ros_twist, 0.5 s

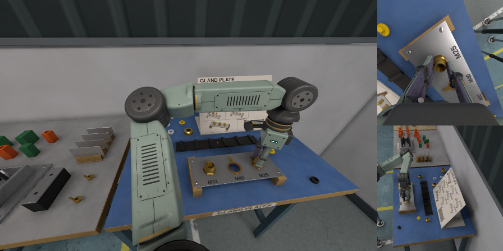R 508 -306 960, 1 0 -100, -85 53 0, 28. Base. Camera 243 -11 1324, 81 -11 -58, -13 -99 0

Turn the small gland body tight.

twist: {linear: {x: -0.001, y: 0.000, z: 0.000}, angular: {x: 0.00, y: 0.00, z: -1.56}}
gripper: {position: 0.016}
cmd_vel: {linear: {x: 0.000, y: 0.000}, angular: {z: 0.000}}
